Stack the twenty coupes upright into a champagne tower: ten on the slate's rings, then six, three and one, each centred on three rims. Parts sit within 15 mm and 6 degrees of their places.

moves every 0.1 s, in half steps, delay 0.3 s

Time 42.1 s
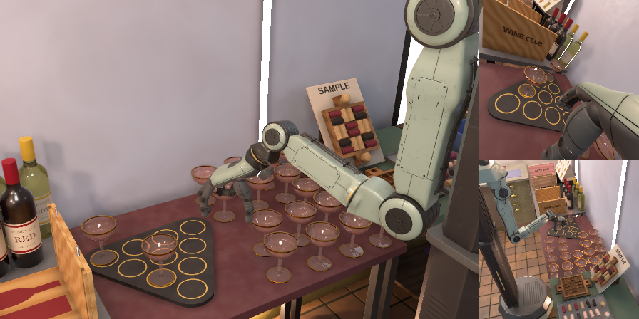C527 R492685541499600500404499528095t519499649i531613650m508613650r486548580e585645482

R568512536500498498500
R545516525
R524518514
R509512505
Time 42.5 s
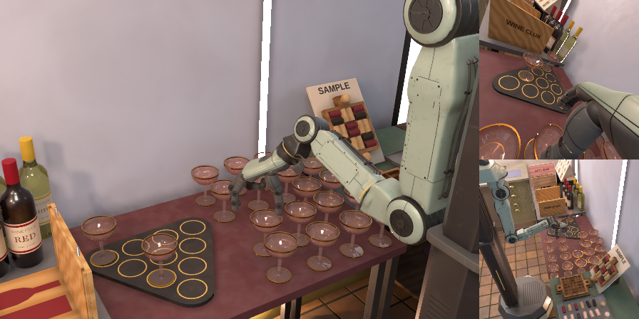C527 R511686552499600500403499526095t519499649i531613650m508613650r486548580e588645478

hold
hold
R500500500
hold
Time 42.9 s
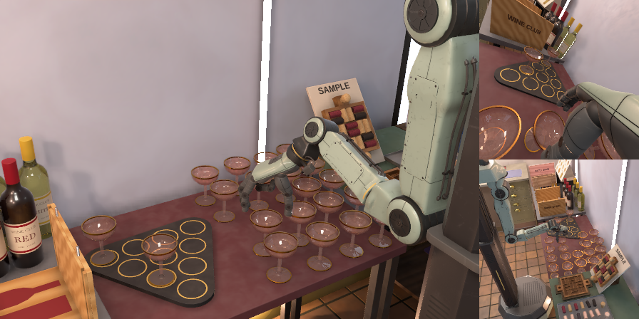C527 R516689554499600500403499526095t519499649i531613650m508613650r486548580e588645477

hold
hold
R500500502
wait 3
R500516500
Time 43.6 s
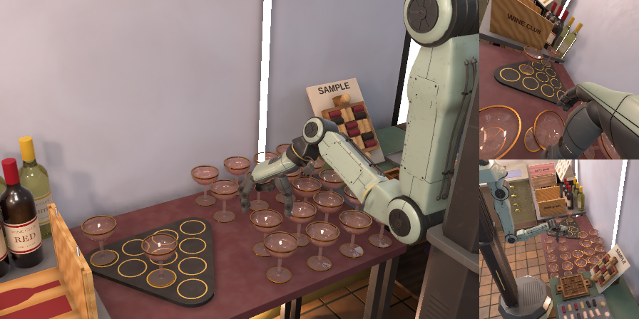C527 R516689554500600500403500526095t519499649i531613650m508613650r486548580e588645477

R500530498t500502500i500499500m500499500
R500532498t500504500i500498500m500498500r500500499
R500528500500498500500t500501500m500499500r501500500
R502518500t500503500i500496500m500496500r500500501
R500508500t500506500i500493500m500493500r500500501
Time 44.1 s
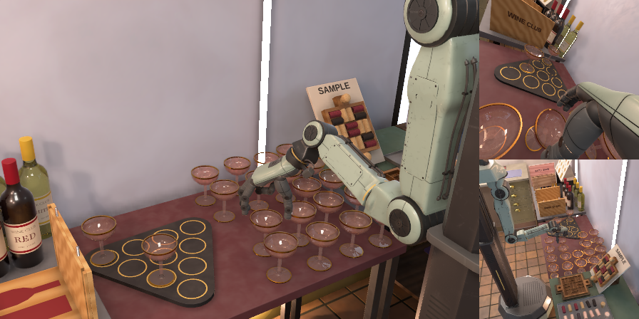C527 R516692554500600500403500526095t519499649i531613650m508613650r486548580e588645477

Rt500510500m500490500
Rt500505500i500495500m500495500
Rt499500500i500499500m500499500
Rt500505500i500497500m500498499r500500499
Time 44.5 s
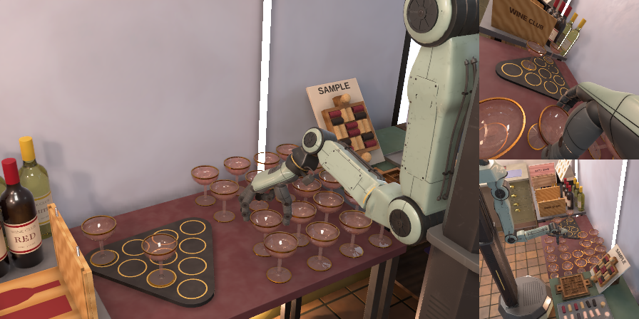C527 R516696554500600500403500525085t520504649i531608650m508608650r487548580e588645476

Rt500511500i499496500m500496499r500500496
Rt501515500i499494500m500494499
Rt501513500r500500496
R500500500t501514500i500492500m500492500r500500497
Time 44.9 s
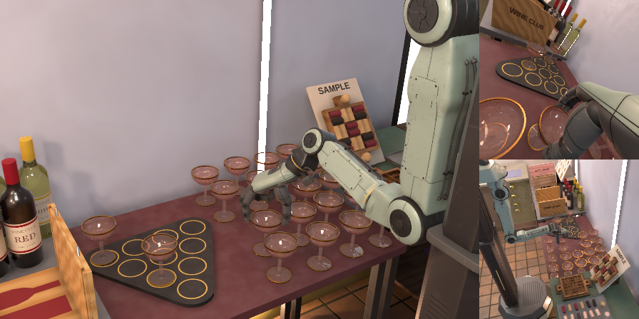C527 R516696554500600500403500525080t519506649i531605650m508605650r487548580e588645476

R500498500r500500497
R500484500r500500497
R495468503r500501497
R472460514500494500500
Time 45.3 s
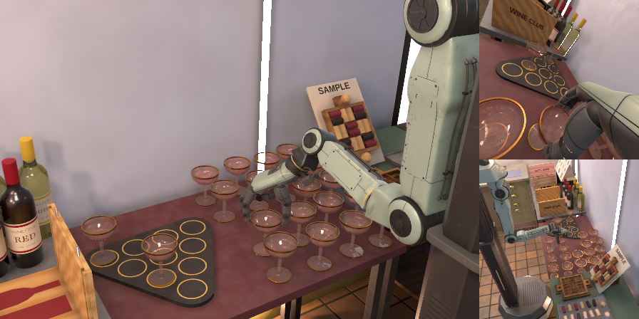C527 R516696554500600500403500525078t520508649i531604650m508605650r487549575e588645476

R446462526500488500500r500501497
R422472539500484500500
R409482545500484500500
R402488548500484500500r500501498
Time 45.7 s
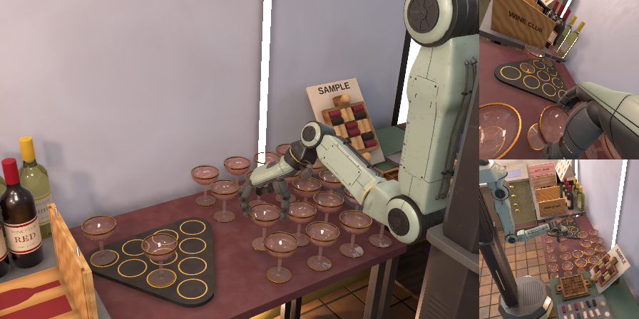C527 R514691555500600500403500523078t520508649i531604650m508604650r487549571e587645479

R402492546500484500500
R401494542500484502500
R398496534500486502500
R394496519502486502500
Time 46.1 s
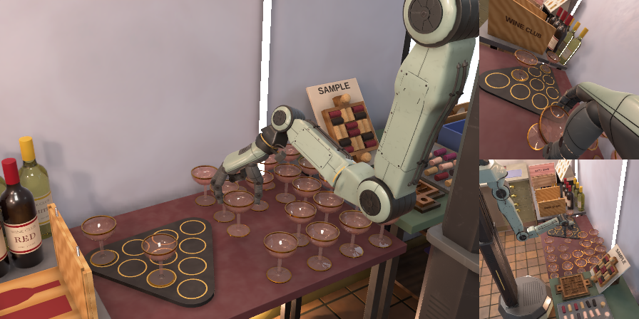C527 R495687565501600500401501511078t520508649i531604650m508604650r487550568e574643497

R393496503502484502500
R398496479500484502500
R403496458502484502500
R414498439502484502500
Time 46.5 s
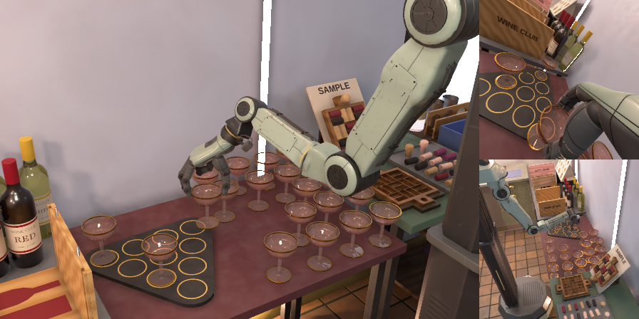C527 R472686572501600500400501499078t520508649i531604650m508604650r487551567e558636513

R426498425500484502500
R435498416500486502500
R440500410500486502500
R443500407500484502500
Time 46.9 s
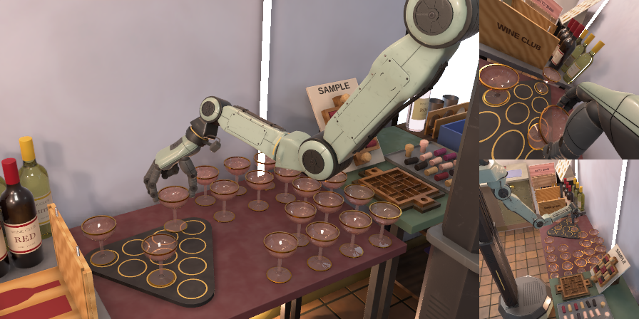C527 R450685564501600500401501486078t520508649i531604650m508604650r487551567e544630517

R444502409500484502500
R451504420500484502500
R461508434500486500500
R472510454500490500500
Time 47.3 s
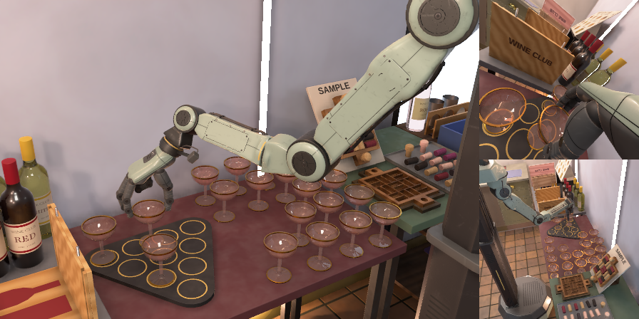C527 R436685544501600500403501475078t520508649i531604650m508604650r487551567e537628511

R484510473500494502500
R494508489
R500502498
hold
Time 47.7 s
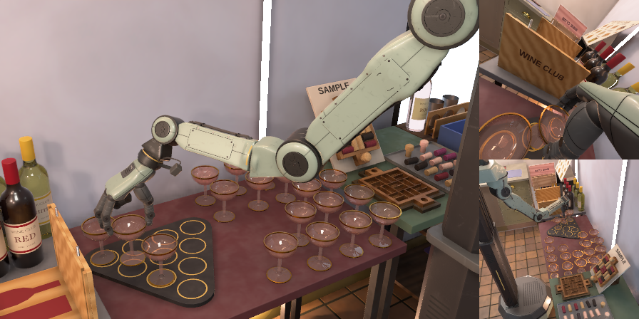C527 R427687529501600501406501465078t520508649i531604650m508604650r487551567e531626507

R500500498
R500502498
R500512500
R501522504
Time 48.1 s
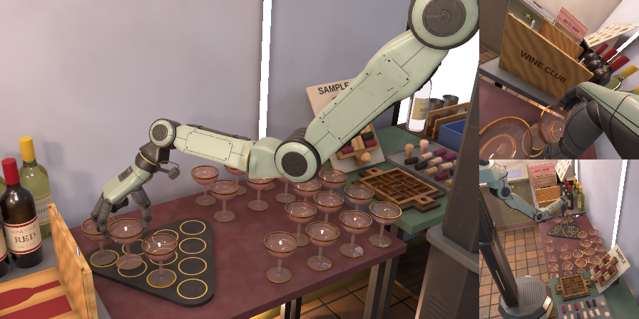C527 R427688528500600500407500464078t520508649i531604650m508604650r487551567e531626507

R501522504
R502516502
R500510500
R500506500t501511500i499494500m500494499r500501500
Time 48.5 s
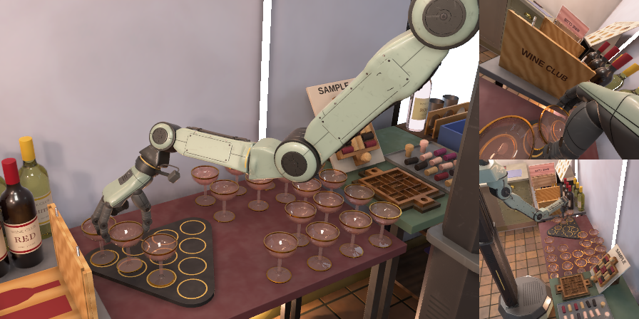C527 R427691528500600500407500464078t520508649i531604650m508604650r487551567e531625507

Rt500504500i500498500m500498500
Rt500499500i500501500m500501500r500499500
Rr500499500
Ri500501500m500501500
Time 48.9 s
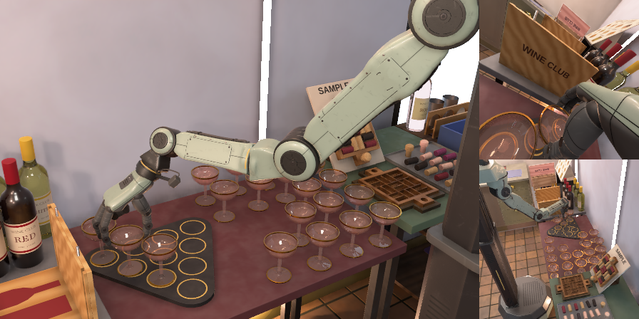C527 R427693528500600500407500464078t520508649i531604650m508604650r487551567e530625507

Rt500499500i500501500m500501500
Rt500497500i500503500m500503500
R500500500498498500500
Rt500499500i500502500r500499503
R500500500500500500500r500499506
R500496500r500498507
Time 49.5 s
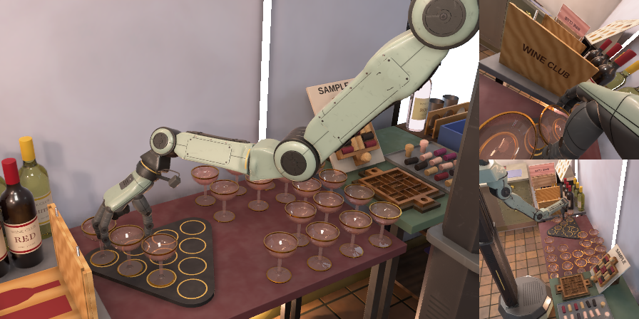C527 R427694528500600500407500464085t520504649i531607650m508608650r487551567e530625507

R500484500r500499507
R504470503t500499500i499501500m500501500r500499506
R524464514500506500500t500495500i499505500m500505500r500500504
R547464527500510500500
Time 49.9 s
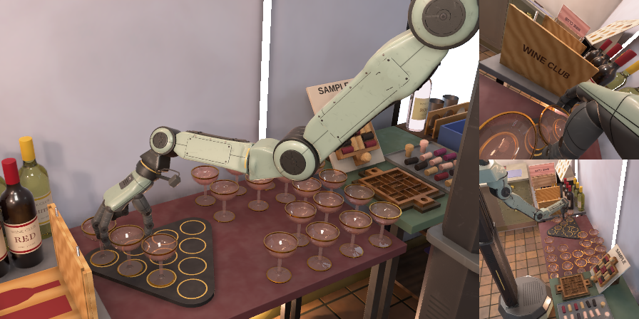C527 R427693528500600500407500463086t520504649i531608650m508609650r487549574e530625508

R569474540500512500500t500497500i500503500
R584484551500512500500
R589494553498512498500
R589498553498512498500
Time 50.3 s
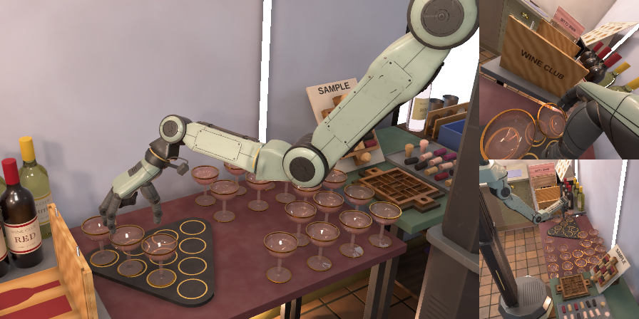C527 R433685532499600500405500468095t520499649i530613650m508613650r487548579e536629507

R589502553500512498500
R589504553500512498500
R591502556500512498500
R591502556500512498500
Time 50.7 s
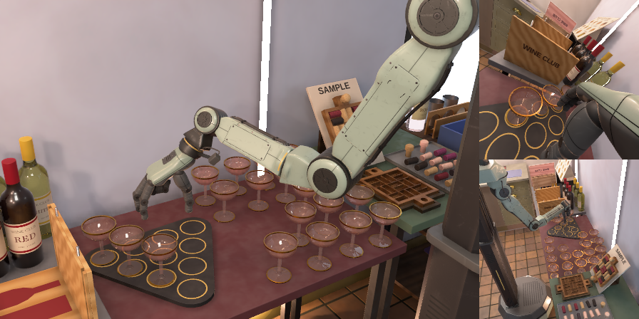C527 R453684544499600499403499477096t519499649i530613650m508613650r487548579e550635506

R591502556500512498500
R589504555500512498500
R589504555500512498500
R591502556500512498500
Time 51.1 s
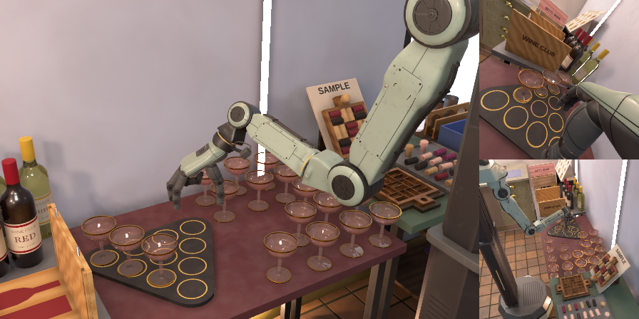C527 R473684556499600500401499487096t519499649i531613650m508613650r487548579e561639505

R591502554500512498500
R589502553500514498500
R589502555500514498500
R589502555500512498500
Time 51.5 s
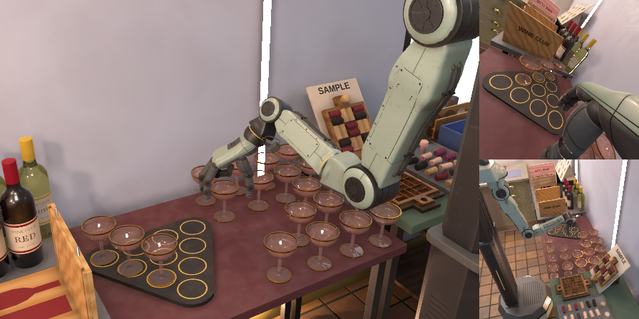C527 R493684568499600500400499496096t519499649i531613650m508613650r487548579e569641504

R589502553500512498500
R591502554500512498500
R591502556500512498500
R589502555500512498500
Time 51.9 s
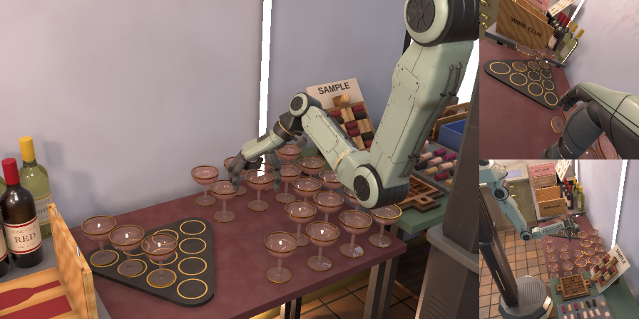C527 R512685580499600500400499506096t519499649i531613650m508613650r487548579e575642505

R587504555500512498500
R585506553500512498500
R576508545500512498500
R563510537500512498500
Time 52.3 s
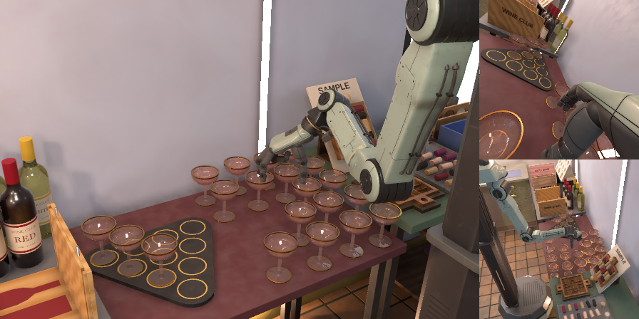C527 R532685592499600500401499515096t519499649i531613650m508613650r487548579e579641509

R543514526500510498500
R524514514
R509508505
R502502502
